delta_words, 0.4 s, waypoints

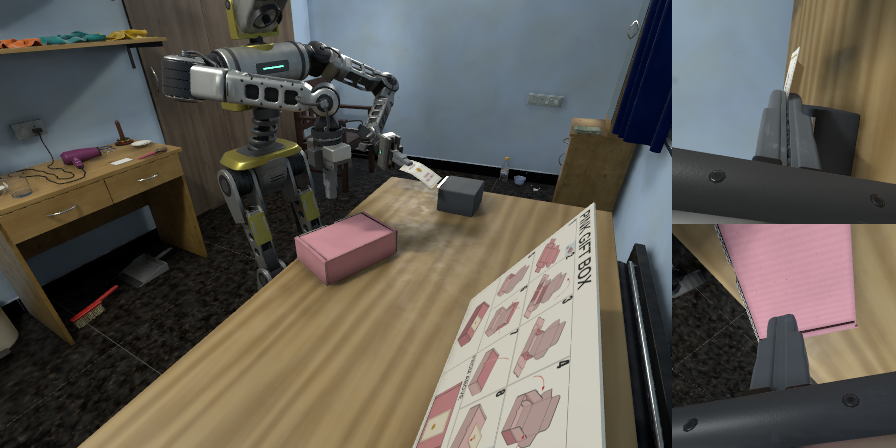R -32 343 753, -1 100 0, 55 0 -83, 0. L 198 389 1032, 50 17 -85, -9 98 15, 0. Base. Camera 528, -3 49 87, 100 6 0

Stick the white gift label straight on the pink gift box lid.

R right 33 down 35 near 35 tipaway 0 L left 81 down 5 near 74 cw 5 close 1 B500500500
